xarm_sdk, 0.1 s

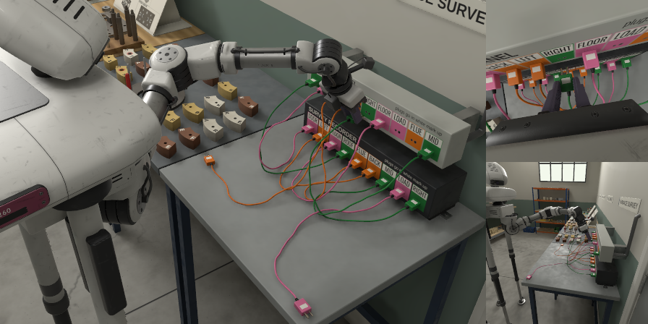R 878 -98 210, 49 -8 -87, -16 -99 0, 24. Base. Camera -122 -757 941, 54 58 -60, 73 -68 0
arm.set_servo_cartesian([878.4, -97.6, 210.3, -179.8, -30.0, -9.1])
arm.set_gripper_position(184)
base.move(0.0, 0.0, 0.0)

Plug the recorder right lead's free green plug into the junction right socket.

arm.set_servo_cartesian([884.8, -98.8, 209.4, -179.9, -30.0, -9.1])
arm.set_gripper_position(0)
